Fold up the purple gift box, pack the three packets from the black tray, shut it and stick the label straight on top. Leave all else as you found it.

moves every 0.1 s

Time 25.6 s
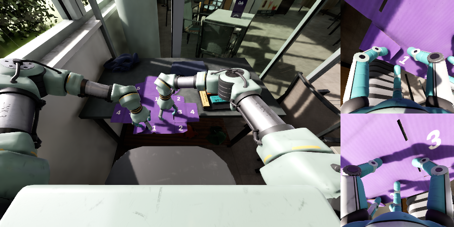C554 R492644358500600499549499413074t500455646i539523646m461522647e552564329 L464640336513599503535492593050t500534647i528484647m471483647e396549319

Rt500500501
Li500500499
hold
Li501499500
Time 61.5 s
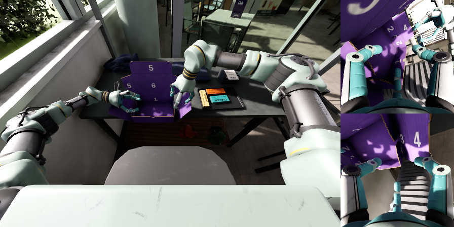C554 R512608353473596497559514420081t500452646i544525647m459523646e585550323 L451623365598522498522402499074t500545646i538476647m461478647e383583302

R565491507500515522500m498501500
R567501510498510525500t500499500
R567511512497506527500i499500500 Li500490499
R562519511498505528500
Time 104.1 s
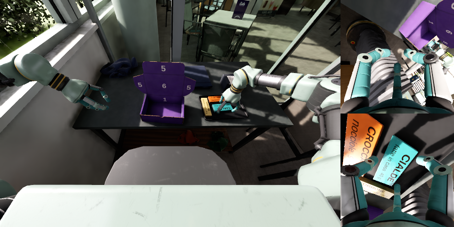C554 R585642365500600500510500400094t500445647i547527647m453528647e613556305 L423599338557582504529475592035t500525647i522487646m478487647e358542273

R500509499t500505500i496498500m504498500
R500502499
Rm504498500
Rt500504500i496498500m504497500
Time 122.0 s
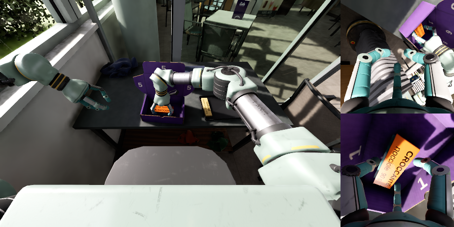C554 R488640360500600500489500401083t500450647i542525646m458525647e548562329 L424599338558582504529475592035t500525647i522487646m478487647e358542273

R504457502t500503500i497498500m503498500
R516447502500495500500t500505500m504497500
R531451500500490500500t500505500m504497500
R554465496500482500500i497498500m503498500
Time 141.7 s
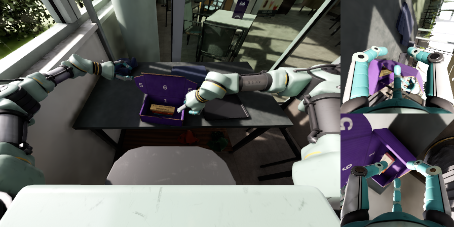C554 R521614344470589534495534406050t500467647i529516646m472516647e607552310 L438603401576550541514425565051t500534647i529484646m471483647e382561307

R552486523519494513500
R547485537521493512500
R544484547522493512500
R542484552523493512500
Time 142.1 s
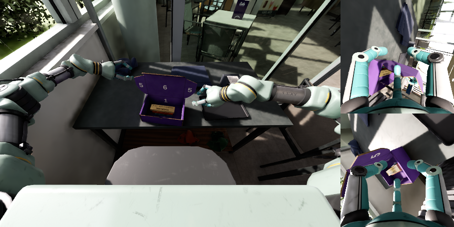C554 R538609356454573551496555417052t500466647i529517647m471517647e626557290 L438603401576550542514425565051t500534647i529484646m471483647e382561308

R537484553522493512500e514503479
R529485552520494510500
R517488548515496507500
R504492543
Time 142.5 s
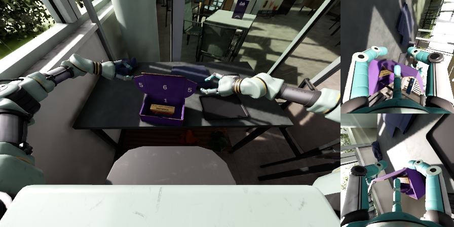C554 R550604375442553562494573432052t500466647i529517647m471517647e628557286 L438603401576550542514425565051t500534647i529484646m471483647e382561308

R496496532504500502500
R494498517501500501500
hold
hold
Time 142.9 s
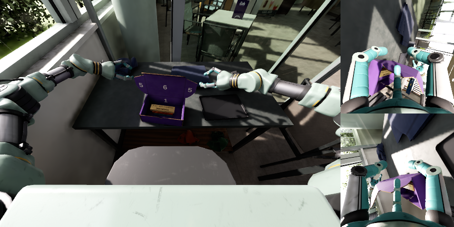C554 R549603384441550563493575434052t500466647i529517647m471517647e625557290 L438603401576550542514425565051t500534647i529484646m471483647e382561307

hold
hold
hold
hold
R498499499
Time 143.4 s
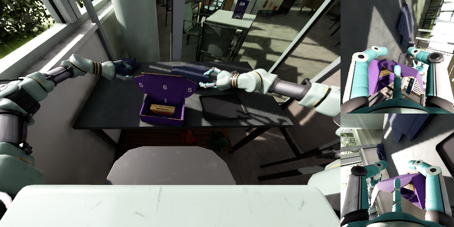C554 R549603384441550563493575434052t500466647i529517647m471517647e625557291 L438603401576550542514425565051t500534647i529484646m471483647e382561307

hold
R498499498
hold
hold
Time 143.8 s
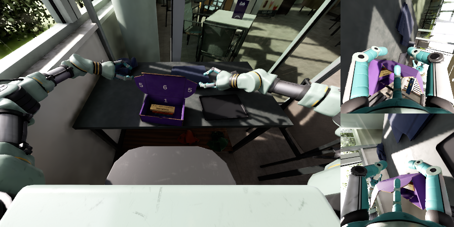C554 R549603384441550563493575434052t500466647i529517647m471517647e625557291 L438603401576550542514425565051t500534647i529484646m471483647e382561307

hold
R491499497 L508498494
R483499494 L515498489
R479499489 L517498484
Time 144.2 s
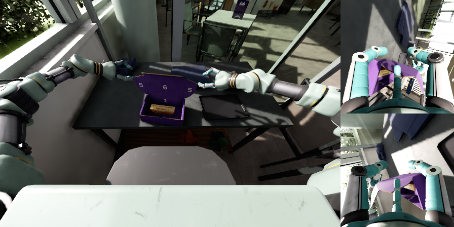C554 R546603383441550563493575434052t500466647i529517647m471517647e624558292 L441603400576550541514425565051t500534647i529484646m471483647e381560307

R482498484 L513499481
R484498480 L510499477
R483499479m495502501 L511500474
R481499480m491503502 L513500474m491497502
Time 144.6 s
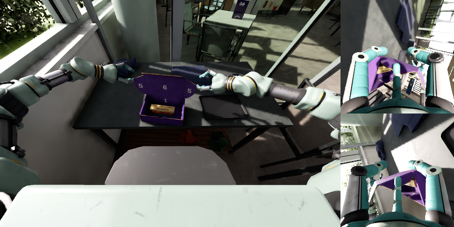C554 R541603377441550563493575434046t500466647i529517647m479514645e625561291 L443602393576550542514425565045t500534647i529484646m480486644e376560302

R479500482m488504502e496510503 L515501476500500500500m487496503
R478500485501499500500m489503502 L518500479500501500500m486495504
R478500487501497500500m491502501 L519500481500502500500m488496503
R477500491500491500500 L521499485500508500500
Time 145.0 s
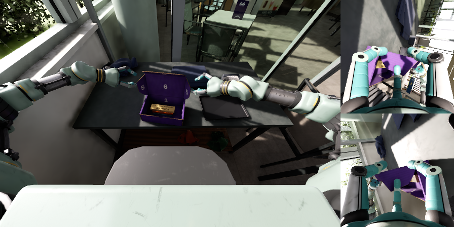C554 R534603372440550562494575434053t500466647i529517647m469518647e624564291 L448603385576550541515425565053t500534647i529484646m469482647e373559299

R477499495500485499500 L522499489500514500500
R481498499500482499500m497501501 L519498493501517500500
R486499501501483499500m498500501e488478518 L515499496501516500500m497501500
R490499502501486500500 L512499497501515500500m498501500
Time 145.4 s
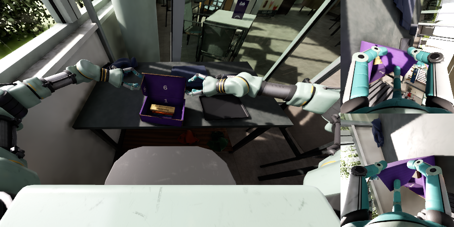C554 R527603371429551549508575434054t500466647i529517647m468518647e621557297 L455603382582550527526425561054t500534647i529484646m468481647e377560303

R490500500502486500500m499500500 L512499497501515500500m498501500
R489504490507486499500m499500500 L510503489506515500500m498501500
R489510479513485498500 L506509480512515499500m498501500
R490516471518485496500 L502515471518515499500
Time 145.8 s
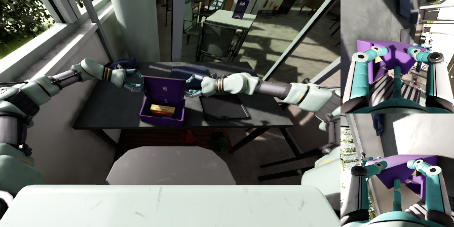C554 R523605368422548540520579442053t500466647i529517647m470517646e619560297 L458604379586549514536421550052t500534647i529484646m469483647e380563305

R491519469520485495500m499500501 L500520467520515499500m498500500
R490523471521484493500 L501523469521516500500m499500500
R491527475520484492500 L501528473522516501500
R492531480520484491500 L503531478522516503500m500500501
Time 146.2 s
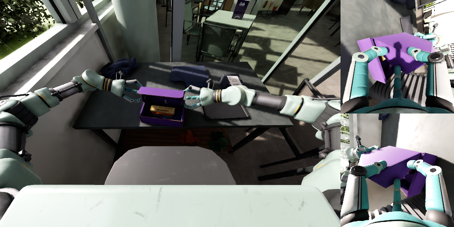C554 R520613359418545536535588469053t500465647i529517647m470517647e621568295 L458613368589545509543412520053t500535647i529484646m469483646e377570300

R492532485519485491500 L503533482522516504500
R494523490514489493500t500502499 L503524488517512503500m500500501
R497512495 L502513494509507502500t500499500
R499502497m499500500 L501503498503502501500
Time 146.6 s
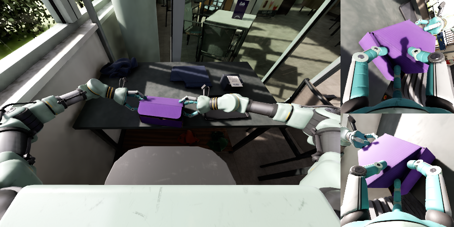C554 R518623355418547532546588491053t500466646i529517647m470518647e619574293 L459622363588547505547412494052t500535647i529484646m470483647e378575298

Rm500499500 Lm500501500
Lt500498499
hold
Rm499498500
Rt500502500
Lt500497500
Rm500497500
R499498499
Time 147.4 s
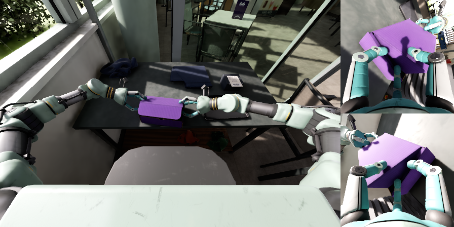C554 R518623355418547532547588491053t500466647i529517647m470518647e619574293 L459622364588547505547412494052t500534647i529484646m470483647e378575299

hold
hold
Rm500496499 Lm501501499
R507497495 L502501501498504501500
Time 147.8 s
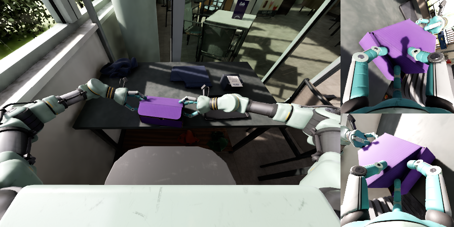C554 R518622355418547532547588491052t500466647i529517647m470517647e619574294 L459622364588547505547412494052t500534647i529484646m470482647e378575299

R521495488 L503506507494513503500
R531494479496502498500 L504507510493518504500
R530493471489504495500m500499500
R520491465481507492500t500499500m500502500e516469490 L503502502498506502500t500497499
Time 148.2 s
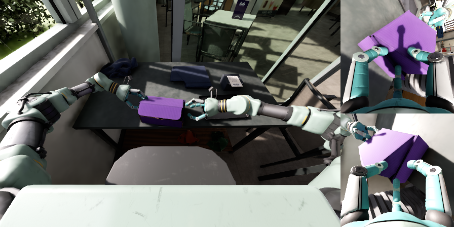C554 R527621347420552531549585483051t500467646i529517647m470515646e625570287 L459624366586550487549413492051t500534647i528485646m470485646e387574309

R507490462475509490500e508475498 L501501499i501498501
R498490461472511488500e501482505
R494490460468513486500e494482514 Li502497502m501498501
R494490456464515484500 Lt500496499m501498501
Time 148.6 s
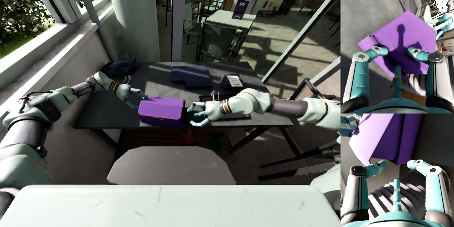C554 R527618333433572519555565448052t500466646i529517647m470516646e627562287 L460623366586550487549413492051t500534647i528485646m470485646e388574310

R492490452461517483500 Lm501497501
R490490451460518482500 Li502496501
R481489457466522482500
R468488468477527480500 Li503496501m501497500
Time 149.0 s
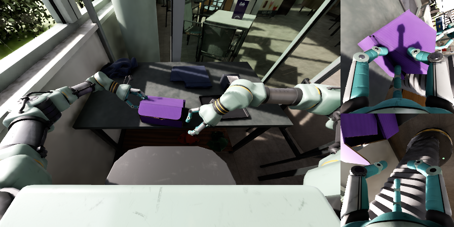C554 R523615316451587496547523415052t500466646i529517647m470517646e620556298 L459623366586550487549413492050t500533646i528484646m470484647e388574310

R455489481489531479500e431493561 Lt500497500i503496501m501496500
R445489492498534478500
R439489498504535478500 Li503496501
R434488501506535477500 Lt500498499i504495501
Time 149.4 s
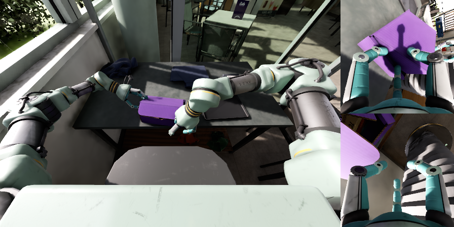C554 R504612314477597508513511401052t500466646i529517647m470517646e591551320 L460623366586550487549413492050t500533647i528484646m470484647e388574309

R433489502507532479500e371464534 Lm502496500
R436491503505526483500e385469515
R442494504504518488500e410480503
R447497506 Lt500498500i504495502
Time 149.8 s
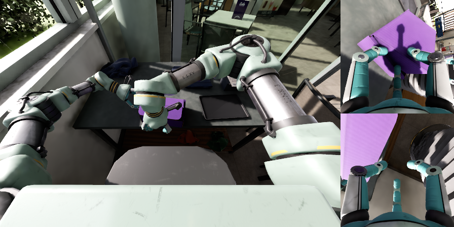C554 R483609316502599517486517402052t500466646i529517647m470517646e550540329 L460623366586549486549413492050t500533646i529484646m471484646e389574310

R453498508501504498500 Li504494502m501495501
R461499508
R471499506
R484499503 Lt500499499
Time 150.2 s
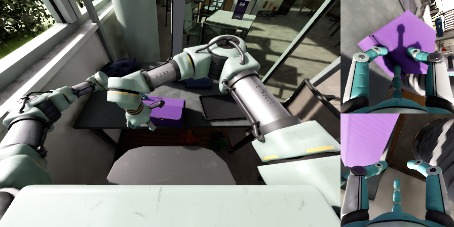C554 R469609319503598517484518403052t500466646i529517647m470517646e535540328 L460623366586550486549413492050t500533647i529484647m471484647e389574310

Li505494501
hold
Lt500499500
Lm500495500
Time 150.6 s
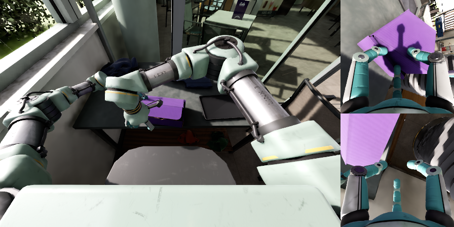C554 R468609320503598517484518403052t500466646i529517647m470517646e533540328 L460623366586550486549413492051t500533646i529484646m471483646e389574310

Li505493501
hold
R502499500
hold
Lm499495501
hold
Li505493502
Lt500500501
R501500499
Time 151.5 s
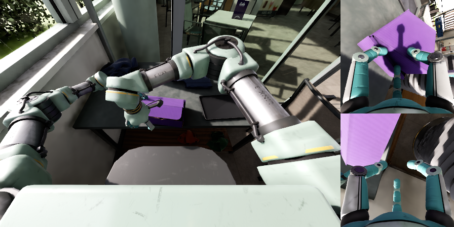C554 R468609320503598517484518403052t500466646i529517647m470517646e534540328 L460623366586550486549413492051t500533647i529483647m471483646e389574310

R500504503502500500500
R499510507504500499500 Lt500500499
R499515510506500499500 Lt500500499i506493501
R500518509507500499500 Lm499495501
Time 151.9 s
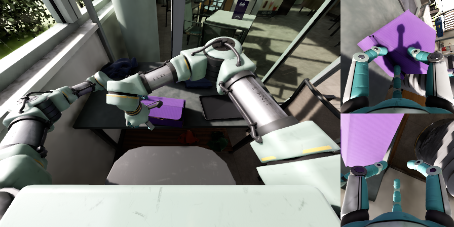C554 R468612322504598521484521404052t500466646i529517647m470517646e532541328 L460623366586550486549413492051t500534647i529483647m471483646e389574310

R502518509508500499500
R502518510508500499500
R503517512509500499500t500498501
R503515514511501499500t500497501 Lm498495501
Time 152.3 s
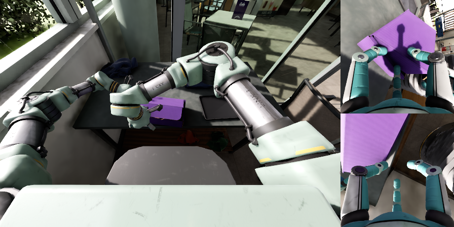C554 R468619326505595531485531406050t500469646i529517647m470517646e530544327 L460623366586550486549413492051t500534646i529483647m471483646e389574310

R504513515512500499500t500496501
R504512516512500498500t500495501
R504510517511500498500
R504508518510500498500t500494502 Lm498495501
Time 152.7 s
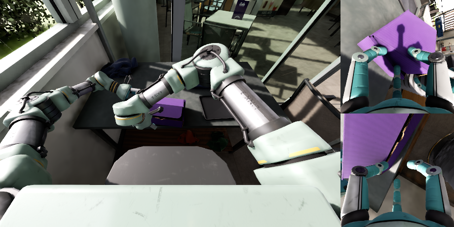C554 R470624332507590544486544411050t500469646i529517647m470517646e527545327 L460623367586550486549413492053t500535646i530483647m471483647e389574310

R503505516509500499500t500493502 L501503498500500502500
R503503513507500499500 L501503498501500505500t500498500
R502500508505500500500t500493501 L502503497502500510500i504493502e499487504
Rt500492501 L503503497503501516500m498496501
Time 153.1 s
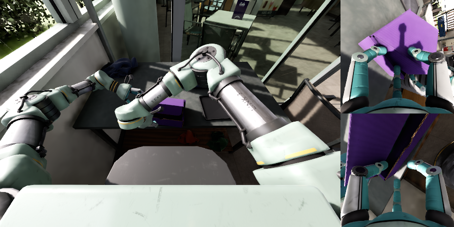C554 R470626337509585552487552416051t500468647i529517647m470517646e525545326 L460623367584553487553415491054t500535646i531482647m471482647e389572310

R501499500 L503504496503501520500
R501499498 L503504496503501521500t500497500
R501499496 L503505496503500521500i502494500
R501499495499500500500 L502505495503500520500i501494500
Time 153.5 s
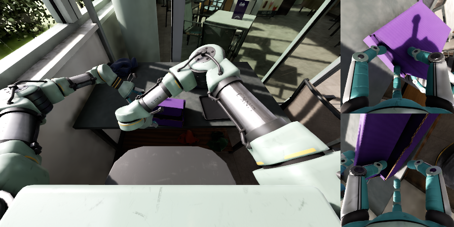C554 R470626336508585552486553416052t500466647i529517647m470517646e525545326 L461623366570571489570429488054t500534646i532483648m470482647e388563312

R500498494497500500500 L502506495502500520500m499497500
R500498494496501501500 L502506494502500519500i500494500
R500497493495501501500 L504506495502500519500t500497500i499498500
R501497493494500501500 L505505495503500518500i498503499m502503499
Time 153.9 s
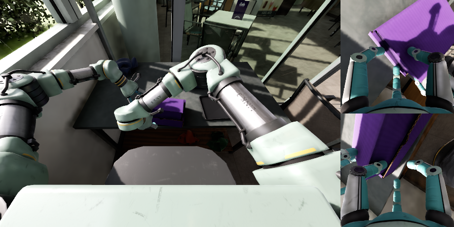C554 R470626334508587549486550414052t500466646i529517647m470517646e526545326 L461624365553584492583447486057t500534647i532478647m470480647e391556315

R501497494 L505504495502500515500t500494499i493507498m508507498
R501497496497500501500 L504503496501500510500t500493498i491508497m509507497
Rt500496501 Li492507497
L501503497500501503500t500497499i496505499m502502499
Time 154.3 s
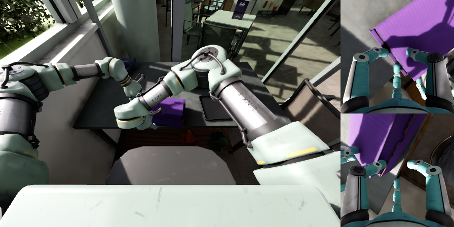C554 R470626332507589545485546412054t500463647i529517647m470517646e526546326 L462625364542591493589458485040t500530645i524485645m478487644e393552317

Rt500498501 Lt500504501i505498502m493496502
Rt500499501 Lt500505502
Li506496502m494497502
R501499499499500500500t500499500 Lt500503501i506496502m495498502
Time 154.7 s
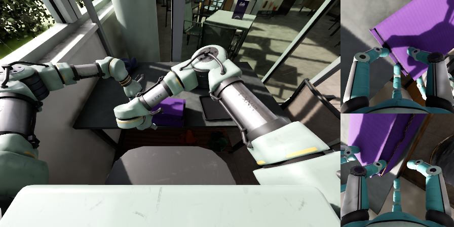C554 R470625332507589545485546412054t500464648i529517647m470517646e526546326 L461625364541591493590459485046t500534647i526486645m474485645e393551317

R508497493495500501500t500500499 L503502497501500506500i506496502m495498502
R517495487490499502500t500504500i497499500m502500501 L505503497502500512500i506495502m495497502
R530491484488498505500t500513500i490495500m509496501 L508504496502500518500i506495502m494497502
R540488487489495508500t500506499i497498499m503499500 L509504495502500520500m494496501
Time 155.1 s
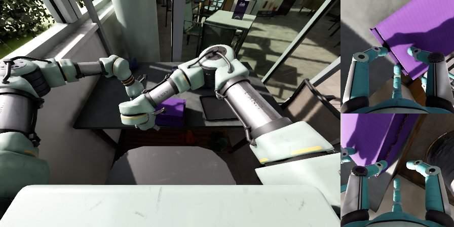C554 R474624329505593537485537408046t500469648i526515647m473516647e535546328 L462625364531595495594469484050t500535647i528484646m473484646e397548319

R551485494492492513500t500511496i486492495m514492495 L508505495503500520500
R560482501495489517500t500505500i496497500m505497500 L507505495503500520500i505497502
R566480504497488520500t500509497i490494496m510494496 L505506495503500520500m496498502
R569479505498487521500t500498501i503501502m498501502 L504506495502500520500t500501501
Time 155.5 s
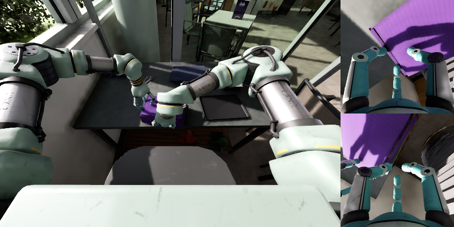C554 R493619328483594529490528404025t500479646i517510645m482511645e569547328 L463626364507600500598493483053t500534646i530482647m470482646e407541324

R570480506498487521500t500498501i503502502m498501502 L503506495502500518500
R570480507498487521500e619508435 L502505496501499514500t500499501i501501501m499501501
R563482506499488519500t500500501 L501503498501495508500t500495500i491507500m508507500
R552484505499490516500 L500500501500488504500t500495500i489507499m510507499
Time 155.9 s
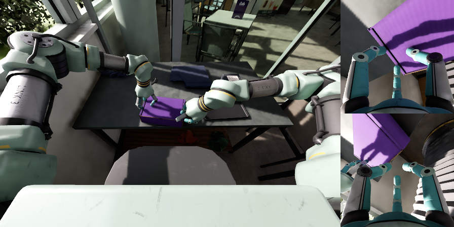C554 R516612329455587522499524403030t500477647i520511647m480512647e610550307 L463626363490599502598510485049t500530646i529483648m471483648e415537327

R532488504500493511500 L500495505501478501500t500496500i493504499m506504499
R514493503 L502490509501469499500t500496500i496502499m504502499
L505485511502463498500i496503498m504502498
L506483511502462497500t500489496i483510493m516509493
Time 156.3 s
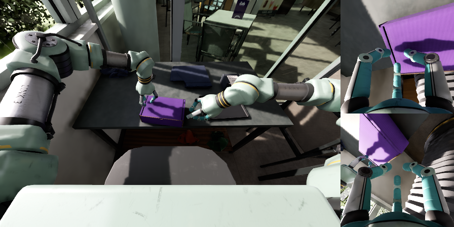C554 R524608330446582519503525403030t500477647i520512647m480512647e622551296 L465623366490600500598510518033t500526646i521488646m479488646e418537327

L506482511503462498500t500499500i498501500m501501500
L506482510503462497500t500493498i492504497m507504497
L506482510502461498500t500503502i508495503m493496503
L506483511502461497500
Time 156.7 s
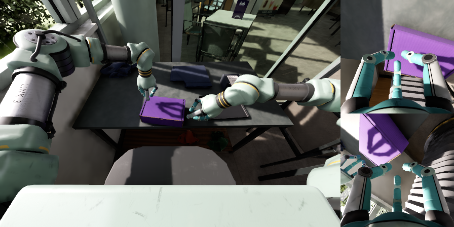C554 R524609330446582519503525403030t500477647i520512647m480512647e622551296 L467617370494600499579506562018t500519645i513492644m486492644e419536328

L506483511502462497500t500504502m494496503
L506483511503462497500
L506483511502462497500
L506483510502462498500
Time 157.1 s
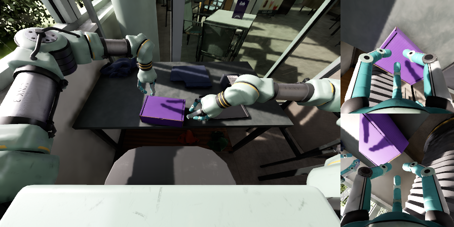C554 R524609330446582519503525403030t500477647i520512647m480512647e622551295 L470611374498600499542502591031t500523647i520488646m480488646e421535328

L504487507502472498500
L502492504501484499500
hold
L500498499500498500500
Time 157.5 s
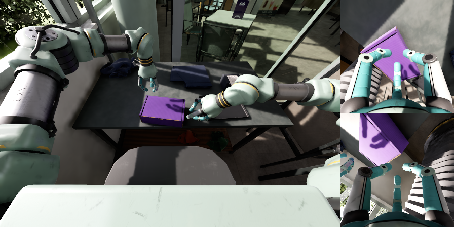C554 R524609330446582519503525403030t500477647i520512647m480512647e622551296 L471608377500600500517500599031t500523647i520488646m480488647e422535328

hold
hold
L499499499
hold
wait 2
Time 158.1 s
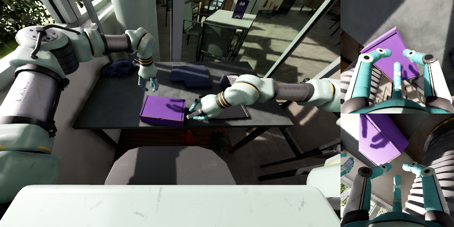C554 R524609330446582519503525403030t500477647i520512647m480512647e622551295 L472608377500600500516500599031t500523647i520488646m480488647e422535328

R498499498 L498499499
hold
hold
L498499498
